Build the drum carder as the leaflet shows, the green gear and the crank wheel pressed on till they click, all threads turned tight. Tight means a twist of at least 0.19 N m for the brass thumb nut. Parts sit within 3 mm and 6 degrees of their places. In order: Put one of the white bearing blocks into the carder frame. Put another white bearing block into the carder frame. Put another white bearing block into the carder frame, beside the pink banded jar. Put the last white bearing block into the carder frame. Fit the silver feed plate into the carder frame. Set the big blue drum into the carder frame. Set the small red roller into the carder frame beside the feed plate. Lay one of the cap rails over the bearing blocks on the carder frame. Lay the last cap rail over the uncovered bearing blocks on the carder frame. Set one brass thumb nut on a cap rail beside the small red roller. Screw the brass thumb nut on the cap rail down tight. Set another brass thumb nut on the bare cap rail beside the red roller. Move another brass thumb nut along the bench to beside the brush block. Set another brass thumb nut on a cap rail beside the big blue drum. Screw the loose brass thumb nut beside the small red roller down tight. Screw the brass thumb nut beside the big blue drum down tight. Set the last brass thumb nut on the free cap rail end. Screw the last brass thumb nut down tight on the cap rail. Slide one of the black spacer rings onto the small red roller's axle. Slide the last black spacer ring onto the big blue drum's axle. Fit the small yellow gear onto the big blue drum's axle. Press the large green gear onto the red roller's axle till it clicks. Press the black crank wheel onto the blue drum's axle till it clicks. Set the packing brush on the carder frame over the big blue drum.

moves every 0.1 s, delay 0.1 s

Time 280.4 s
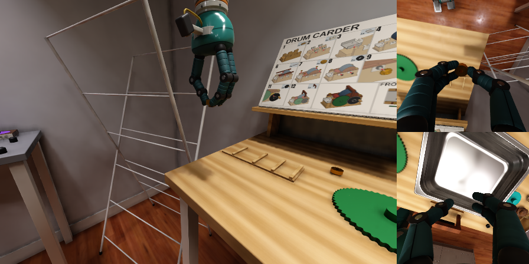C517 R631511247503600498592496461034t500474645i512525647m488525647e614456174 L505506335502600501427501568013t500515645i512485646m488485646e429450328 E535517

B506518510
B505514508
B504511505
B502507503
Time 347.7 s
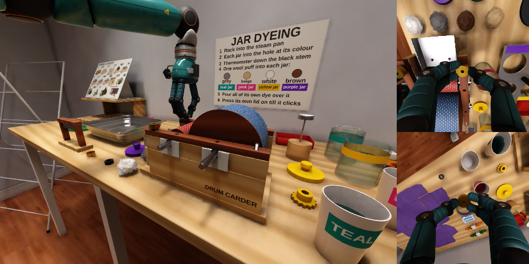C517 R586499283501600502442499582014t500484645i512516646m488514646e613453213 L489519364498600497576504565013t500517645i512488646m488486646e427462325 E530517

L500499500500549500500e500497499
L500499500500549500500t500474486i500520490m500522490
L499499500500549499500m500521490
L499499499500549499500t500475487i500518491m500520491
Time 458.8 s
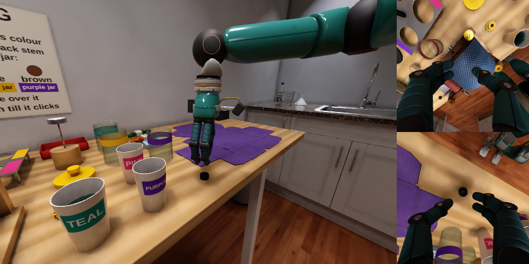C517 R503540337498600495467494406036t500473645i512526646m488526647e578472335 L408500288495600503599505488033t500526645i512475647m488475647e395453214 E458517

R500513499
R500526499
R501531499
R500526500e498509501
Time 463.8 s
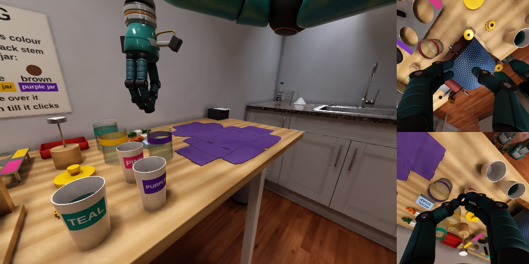C517 R470509340500600500485500401008t500486644i512513646m488511647e543462336 L408500288495600503599506488034t500526645i512475647m488475647e395453214 E458517

B495513496
B494516495
B494518494
B493520493
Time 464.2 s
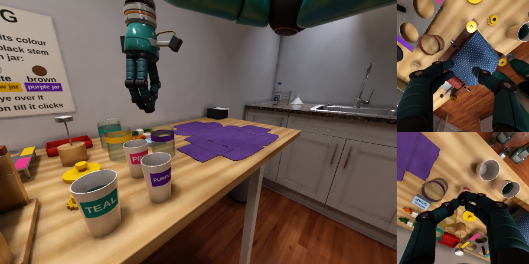C517 R470509340500600500485500401008t500486644i512513646m488511647e543462336 L408500288495600503599506488034t500526645i512475647m488475647e395453214 E458517

B492522493
B490525492
B490527491
B489529490
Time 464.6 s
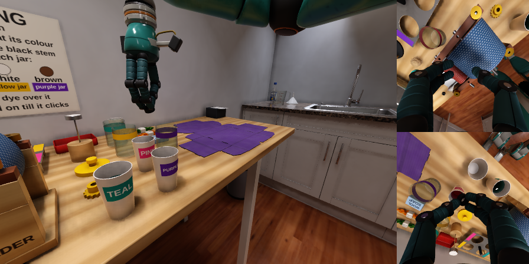C517 R470508340500600500485500401008t500486644i512513646m488511647e543462338 L408500288495600503599506488034t500526645i512475647m488475647e396453215 E458517

B489531490
B488532490
B488534489
B487535488
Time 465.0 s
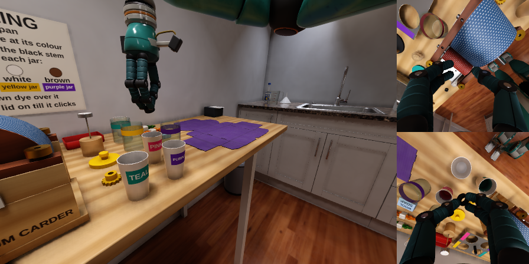C517 R470509340500600500485500401008t500486644i512513646m488511647e544462338 L408500288495600503599506488034t500526645i512475647m488475647e396453215 E458517

B486537488
B486538488
B486539488
B486539487
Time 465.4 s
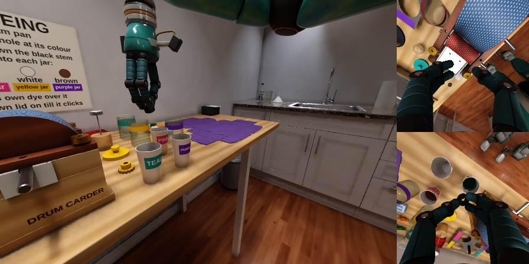C517 R470508340500600500485500401008t500486644i512513646m488511647e543462337 L408500288495600503599506488034t500526645i512475647m488475647e395453214 E458517

B485540487
B485540487
B485540487
B485540487
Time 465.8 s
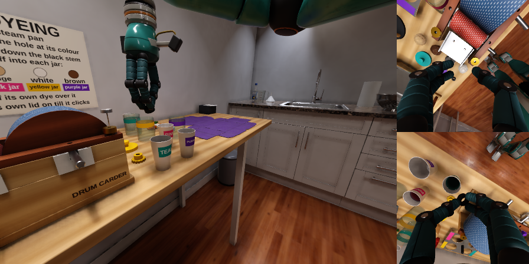C517 R470508340500600500485500401008t500486644i512513646m488511647e543462337 L408500288495600503599506488034t500526645i512475647m488475647e395453214 E458517

B485541487
B486541487
B486540487
B486539487
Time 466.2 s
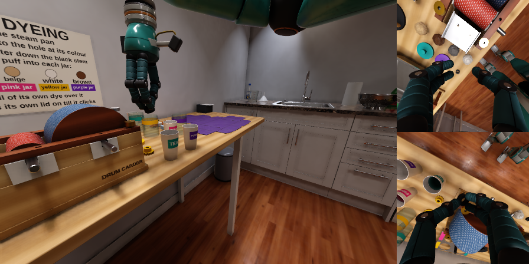C517 R470509340500600500485500401008t500486644i512513646m488511647e543462337 L408500288495600503599505488034t500526645i512475647m488475647e395453214 E458517

B486538487
B486538488
B486536489
B487535489
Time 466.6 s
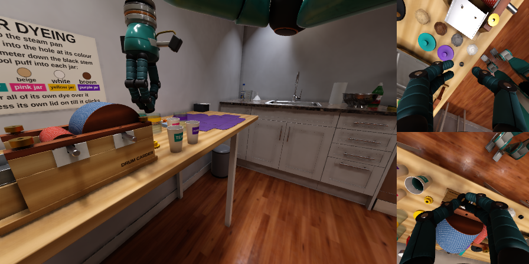C517 R470509340500600500485500401008t500486644i512513646m488511647e543462337 L408500288495600503599505488034t500526645i512475647m488475647e395453214 E458517

B488533489
B489532489
B489530490
R500500500 B489528491
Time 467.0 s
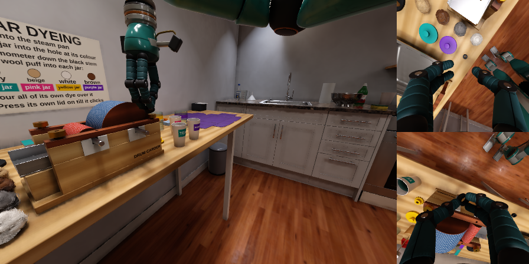C517 R470509340500600500485500401008t500486644i512513646m488511647e544462338 L408500288495600503599505488034t500526645i512475647m488475647e396453215 E458517

B490526492
B491524492
B492522493
B493520494
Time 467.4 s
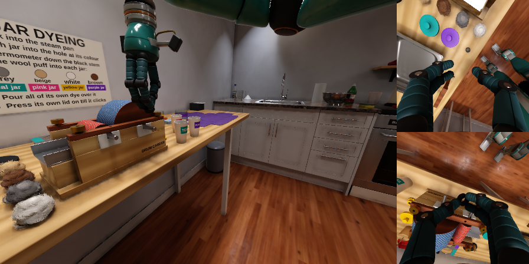C517 R470508340500600500485500401008t500486644i512513646m488511647e543462337 L408500288495600503599505488034t500526645i512475647m488475647e395453214 E458517

B494517494
B495514495
B495512496
B496510497
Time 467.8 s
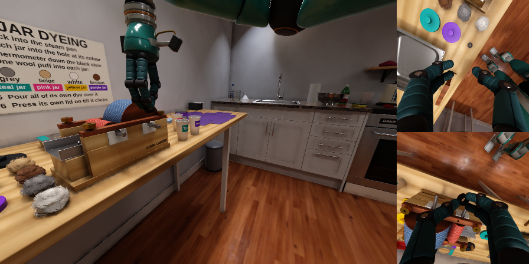C517 R470508340500600500485500401008t500486644i512513646m488511647e543462337 L408500288495600503599505488034t500526645i512475647m488475647e395453214 E458517

B497507498
B498504499
hold
hold
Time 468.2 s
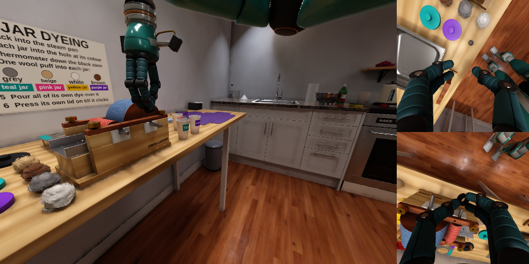C517 R470508340500600500485500401008t500486644i512513646m488511647e543462337 L408500288495600503599505488034t500526645i512475647m488475647e395453214 E458517

hold
hold
hold
E509500
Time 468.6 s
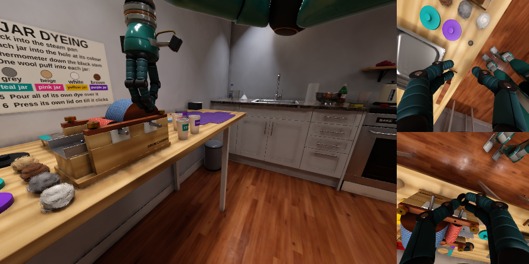C517 R470508340500600500485500401008t500486644i512513646m488511647e543462337 L408500288495600503599505488034t500526645i512475647m488475647e395453214 E458517

E533500
E566500
E594500
E606500
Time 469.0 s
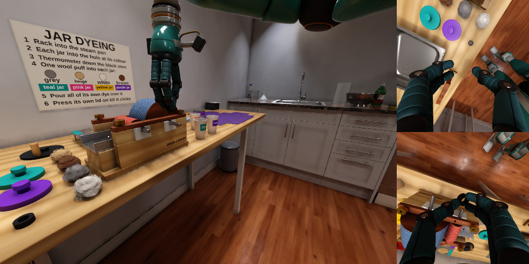C517 R494509344500600500464500407008t500486644i512513646m488511647e565462324 L422500306496600504594505467034t500526645i512475647m488475647e394453237 E471517

E596500
E568500
hold
hold
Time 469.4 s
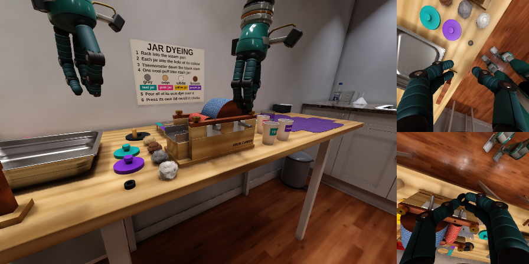C517 R531509339500600500435500424008t500486644i512513646m488511647e591462297 L451500327497600505578505438034t500526645i512475647m488475647e401453271 E490517

hold
hold
hold
hold
R499504499509493504500
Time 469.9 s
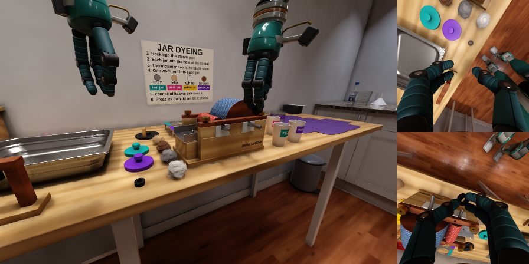C517 R532509338500600500434500425008t500486644i512513646m488511647e592462295 L452500327497600505577505436034t500526645i512475647m488475647e402453273 E491517

R498508498518485507500
R499510497523482507500
R499510498523483506500
R499511498524483505500
